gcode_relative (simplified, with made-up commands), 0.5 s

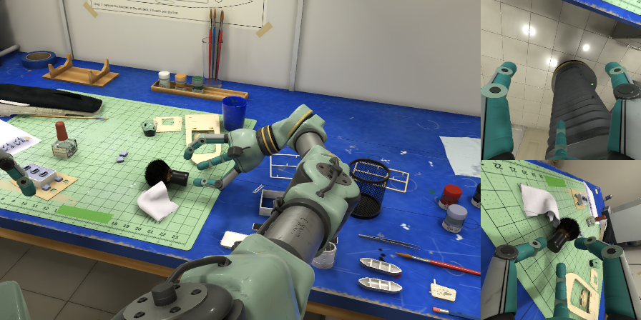R 594 -483 53, 49 74 -46, 85 -28 45, 50, tips 0 -34 147, 28 17 147, -28 17 147. L 447 -75 208, 0 0 -100, 0 -100 0, 142, tips 0 82 147, 71 -41 147, -71 -41 147. Camera -118 -158 584, 72 -43 -55, -50 -87 4

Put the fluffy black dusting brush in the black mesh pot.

T1 G91 G1 X15.1 Y23.5 Z-17.1 A0.0 B0.0 C0.0 S51.8
